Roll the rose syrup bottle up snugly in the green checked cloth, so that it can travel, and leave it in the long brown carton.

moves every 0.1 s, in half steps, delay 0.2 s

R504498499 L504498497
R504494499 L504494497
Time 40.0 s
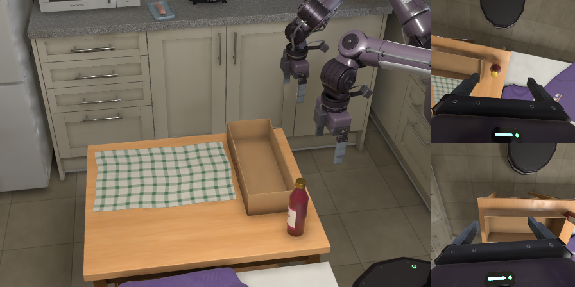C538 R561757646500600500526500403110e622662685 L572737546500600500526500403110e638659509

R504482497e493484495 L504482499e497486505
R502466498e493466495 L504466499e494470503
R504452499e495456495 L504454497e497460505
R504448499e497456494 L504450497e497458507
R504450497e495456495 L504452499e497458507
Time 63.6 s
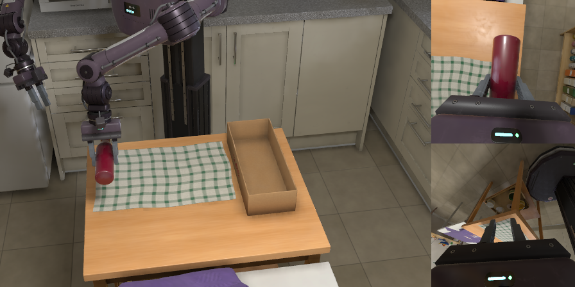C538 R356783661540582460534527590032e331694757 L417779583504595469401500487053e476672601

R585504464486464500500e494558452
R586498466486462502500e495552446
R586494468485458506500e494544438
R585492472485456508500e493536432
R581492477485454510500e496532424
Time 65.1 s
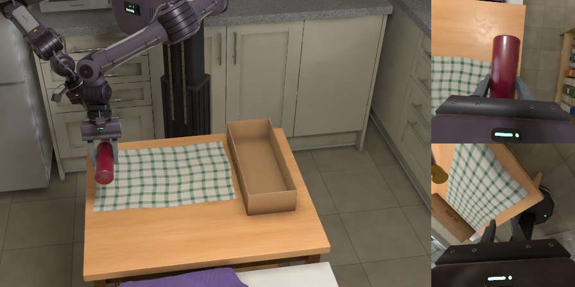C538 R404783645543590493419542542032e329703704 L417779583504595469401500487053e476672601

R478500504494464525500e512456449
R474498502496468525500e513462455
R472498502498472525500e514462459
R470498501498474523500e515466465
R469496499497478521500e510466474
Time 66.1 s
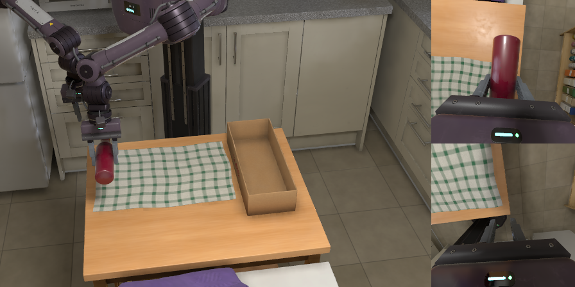C538 R391782645504600500401504491032e335684686 L417779582504595469401500486053e476672601

R496498503500498502500
hold
R502498502
hold
hold
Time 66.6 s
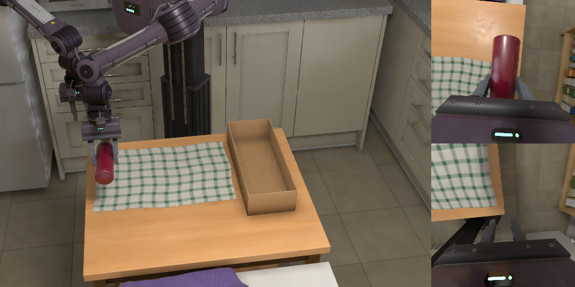C538 R389782645500600500401500487032e335683685 L417779582504595469401500487053e476672601

hold
hold
R505498505
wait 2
L505498505
L513514518
L523530531
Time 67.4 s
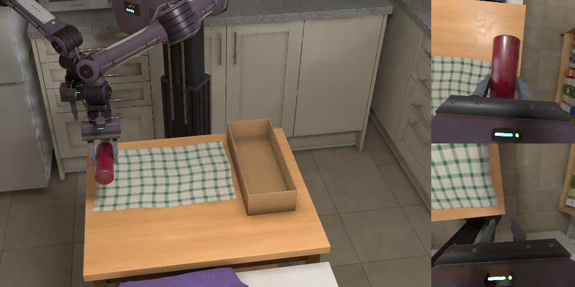C538 R389782645500600500401500487032e335684685 L417779582504595469401500487053e476672600

L528540538
L529542540
L529544542
L529544542500502500500
L529544540e509542494
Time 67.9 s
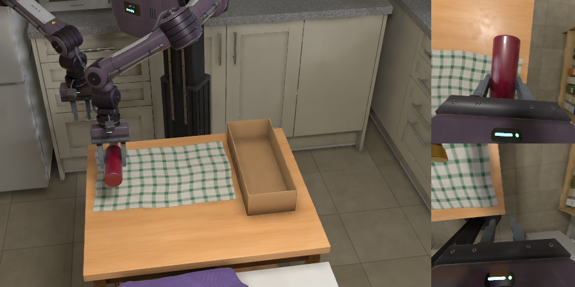C538 R389782645500600500401500487032e335684685 L423790591504595469401500487053e477678599

L531544540e513546494
L531544542e506540499
L529542540e508544501
L524540535e514552502
L521538529
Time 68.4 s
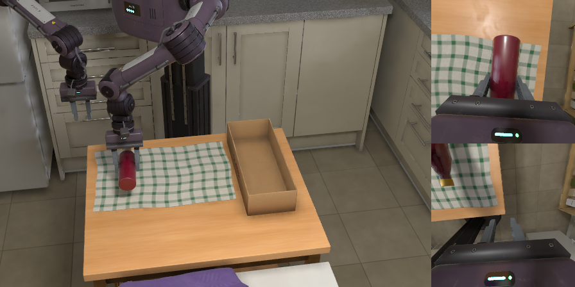C538 R389782645500600500401500487032e335684685 L430802600504595469401500487053e479687599

L513530516
L505522507
L499518504
L500514502e501520504
L500506502e506516501
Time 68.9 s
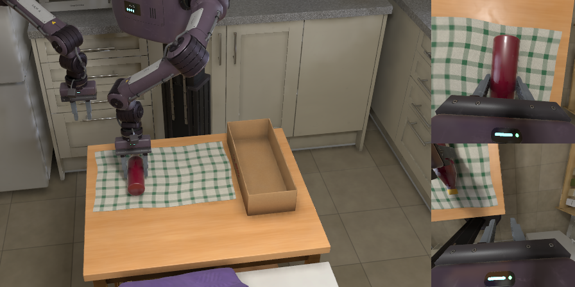C538 R389782645500600500401500487032e335683685 L434813606504595470401500487053e480698600

hold
hold
hold
R504504499 L504506501500500500515
R510508496 L504504501
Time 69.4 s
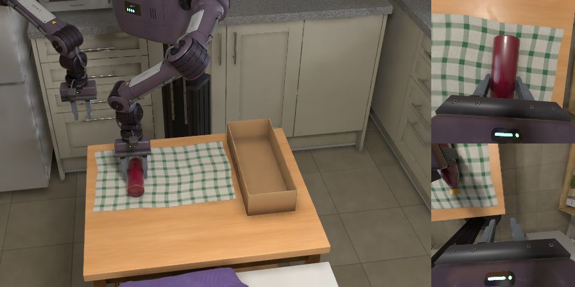C538 R389782645500600500401500487032e335684685 L434814606504595469401500487053e481699599

R514512496 L505502503
R517516495 L504500501
R519520493 L502498502
R521520493 L502490502
R521522495 L503470504
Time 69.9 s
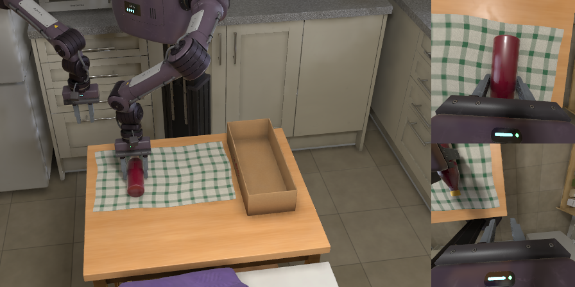C538 R392785644500600500401500487032e338686681 L434814606504595469401500488068e482699599

R521522495 L502448502
R523522492498500500500 L498434498
R523524490 L492434491504500499500
R521524491 L475458468512500500500
R521522493 L457486444519500503500e502486500
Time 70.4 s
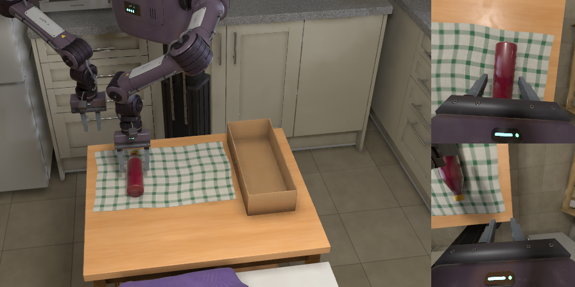C538 R398792641500600500401500487032e342691676 L434802606503595470401500488068e485692598

R519520493 L446502432521500503500e486496502
R517520493 L444504428523500502500e475506506
R514516498 L444504432523500504500e463512508
R512512498 L447506438521500505500
R510510500 L457504448517500503500
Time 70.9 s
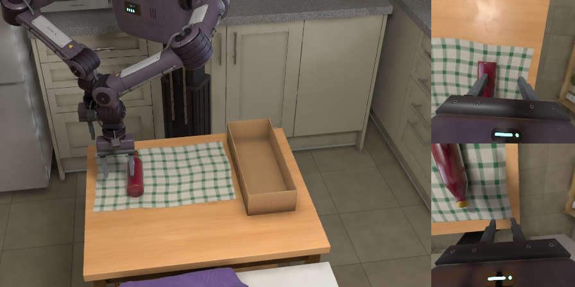C538 R403798638500600500401500487032e347695672 L421799589502599488401501487068e481691598

R508504499 L470500462511500502500
R506502501 L487500482504500501500
L497498496
L502498502500500500500
hold
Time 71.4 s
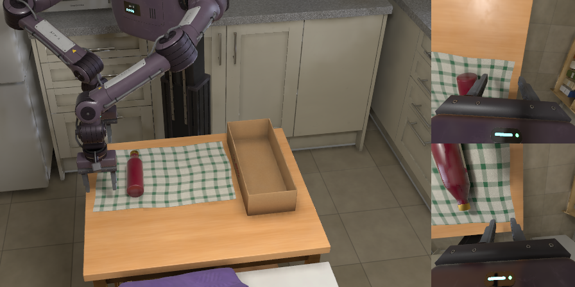C538 R405800638500600500401500487032e349697671 L412801578500600500401500488068e473694601

hold
hold
hold
R498500500 L501498504
hold
L501498504
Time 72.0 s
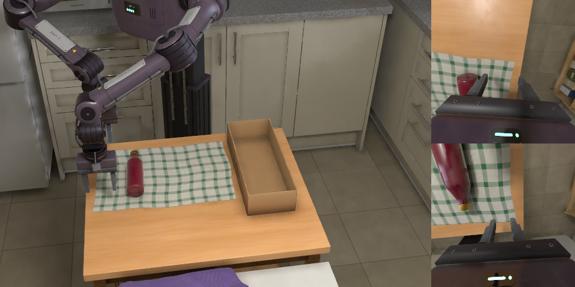C538 R405800638500600500401500487032e348697671 L412801578500600500401500488068e473694601

hold
hold
R498512502 L500512502500500500464
R496526503 L498526502
R496532503 L498532502
R494530503 L498530502
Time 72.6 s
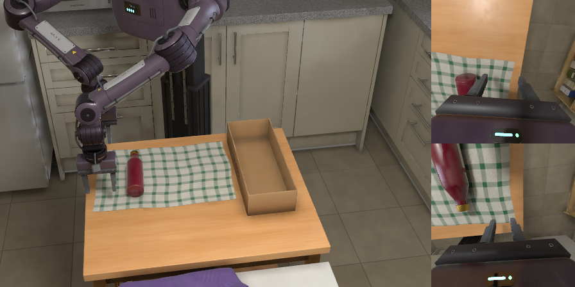C538 R404803638500600500401500487032e349698671 L412804578500600500401500488068e471696602

R494530503 L498530502
R497530505 L498528502
R498528502 L498526502
R498524502e506508497 L500524502
R498520502e507506495 L502518502
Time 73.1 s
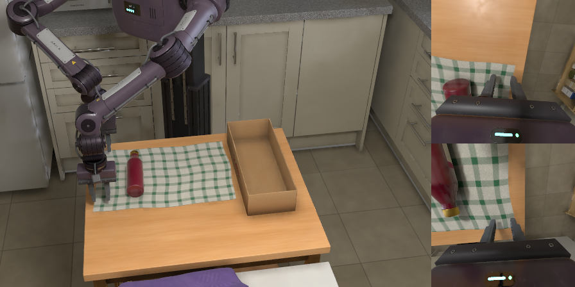C538 R403812638500600500401500487032e350703671 L411812578500600500401500488032e468702605

R500514500 L500514502
R502514502 L503514504
R500514502 L503514504
R500508502
hold
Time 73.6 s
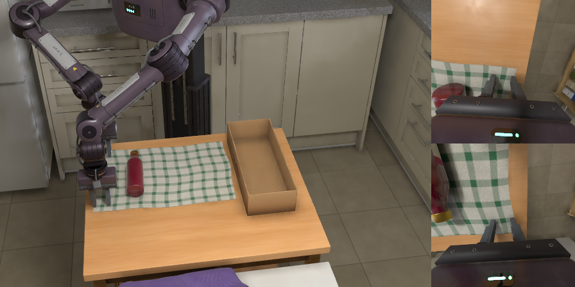C538 R403816638500600500401500487032e351704670 L411817578500600500401500488032e466705606

L502506502
hold
R500506502500500500490 L503506504500500500490
R500506500500500500490 L503506506500500500490
R500506498500500500490 L503506506500500500490
hold
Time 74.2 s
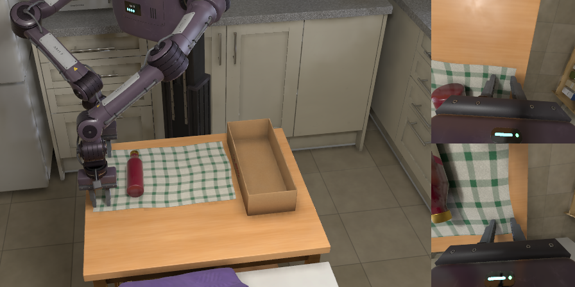C538 R403816638499600500401499487032e351705670 L411817578500600500401500488032e466705606

R500504498 L501506508
R500504500500500500490 L503506506500500500490
R502504502500500500490 L503506506502500500490
R502504502500500498492 L503506506502500500490
R502504502500500498493
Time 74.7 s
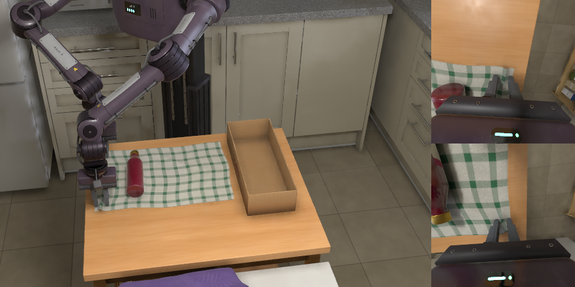C538 R403816637499600500401499487013e352705670 L410817578499600499401499487022e467705606

L503504506500500500490
L505504503500500498494
L505504503500500500495
R501502504
R501498504 L505500503
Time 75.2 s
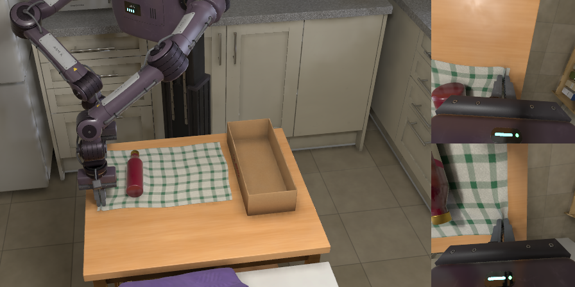C538 R403816637500600499401500487004e351705670 L410816579500600500401500487003e467705606

R498494502 L503494504
R492490501500500500495 L494490503
R486488500 L486488500
R482492501 L480490501
R480498499 L480496501
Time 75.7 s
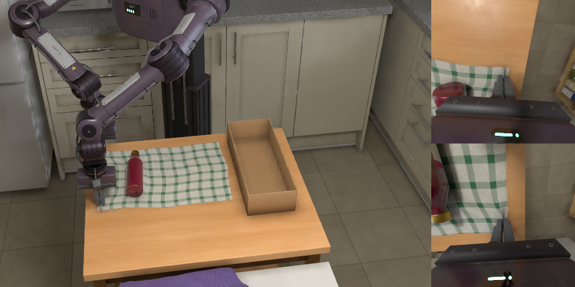C538 R401815637500600499401500487003e350703671 L409815578500600500401500487003e466704606

R480500499 L482498499
R480498499 L482498499
R480498499 L484500499
R480500501 L484500501
R482500499 L482498501
